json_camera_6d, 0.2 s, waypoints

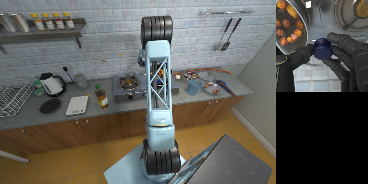R 64 -289 1080, 0 52 86, -100 -1 0, 30, tips 0 -27 175, 30 19 177, 0 27 179, -30 12 178. Base. Head -36 45. Camera 850, 0 -71 -71
{"arm": {"position": [0.064, -0.289, 1.080], "rotation": [-0.006, 0.856, -0.517, -1.000, -0.006, 0.002], "gripper": 0.030, "thumb": [0.000, -0.027, 0.175], "index": [0.030, 0.019, 0.177], "middle": [0.000, 0.027, 0.179], "ring": [-0.030, 0.012, 0.178]}, "base": [0.000, 0.000, 0.000], "head": [-0.636, 0.784]}

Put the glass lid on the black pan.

{"arm": {"position": [0.120, -0.295, 1.084], "rotation": [-0.057, 0.859, -0.508, -0.998, -0.043, 0.039], "gripper": 0.015, "thumb": [0.000, -0.006, 0.167], "index": [0.030, 0.018, 0.177], "middle": [0.000, 0.007, 0.172], "ring": [-0.030, -0.002, 0.172]}, "base": [0.000, 0.000, 0.000], "head": [-0.636, 0.784]}
